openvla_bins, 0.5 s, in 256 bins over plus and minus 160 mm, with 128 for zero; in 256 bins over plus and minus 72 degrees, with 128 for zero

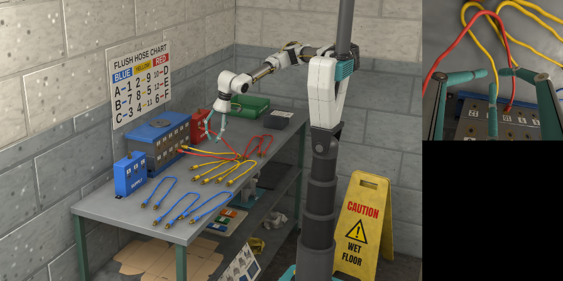R 17 -7 2450, -21 91 37, -62 17 -76, 23, tips 0 -18 199, 16 10 200, -15 9 200. Base. Camera 1027, 1 -93 -38

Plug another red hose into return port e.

198 118 144 118 74 110 34 128 128 128 128 128 128 128 128 128 128 128 128
